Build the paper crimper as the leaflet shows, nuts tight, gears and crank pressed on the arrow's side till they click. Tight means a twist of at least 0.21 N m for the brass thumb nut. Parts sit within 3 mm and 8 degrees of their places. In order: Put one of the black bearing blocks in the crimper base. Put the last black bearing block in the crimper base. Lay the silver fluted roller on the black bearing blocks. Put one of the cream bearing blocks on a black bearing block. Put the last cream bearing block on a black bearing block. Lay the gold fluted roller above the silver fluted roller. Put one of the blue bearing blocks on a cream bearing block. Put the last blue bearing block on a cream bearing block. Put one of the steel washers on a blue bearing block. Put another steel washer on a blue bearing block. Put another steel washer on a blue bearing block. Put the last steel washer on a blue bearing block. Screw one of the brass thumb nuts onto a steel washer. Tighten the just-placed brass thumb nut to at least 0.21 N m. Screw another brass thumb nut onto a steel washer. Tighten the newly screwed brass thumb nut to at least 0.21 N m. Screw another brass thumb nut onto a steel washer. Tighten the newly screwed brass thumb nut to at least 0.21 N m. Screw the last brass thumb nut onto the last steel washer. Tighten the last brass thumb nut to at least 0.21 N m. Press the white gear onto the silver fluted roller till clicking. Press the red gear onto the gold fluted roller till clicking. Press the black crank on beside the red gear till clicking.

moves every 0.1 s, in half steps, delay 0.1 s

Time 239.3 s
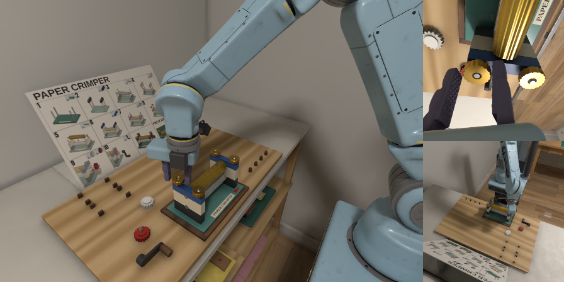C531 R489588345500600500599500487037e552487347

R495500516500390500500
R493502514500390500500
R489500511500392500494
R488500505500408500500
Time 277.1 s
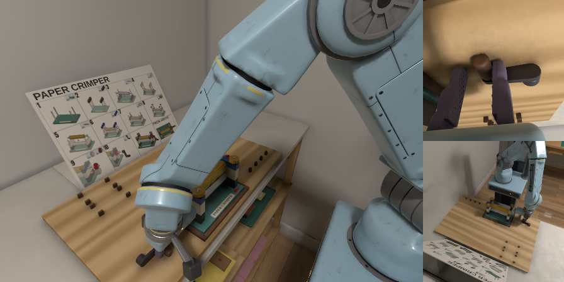C531 R477613317485598510441500419030e533497308

hold
hold
hold
hold
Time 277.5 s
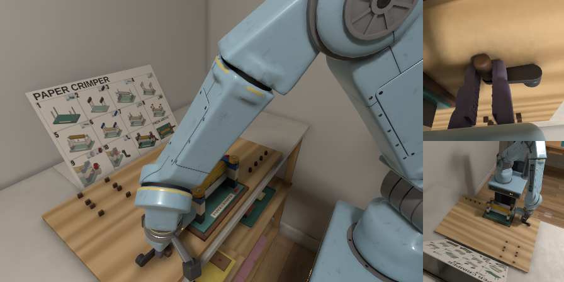C531 R477613317485598510441500419014e533497308

hold
hold
R500478500500496498500
R500452500500492498500
R500424500500484498500
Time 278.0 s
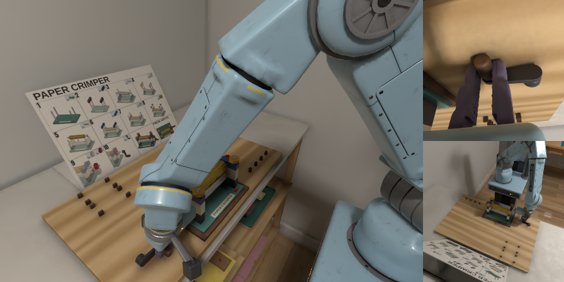C531 R477612317486598510442500419014e534497309

R502406502498474498500
R507400513498468496500
R514404527500464496500
R523418546500462496500
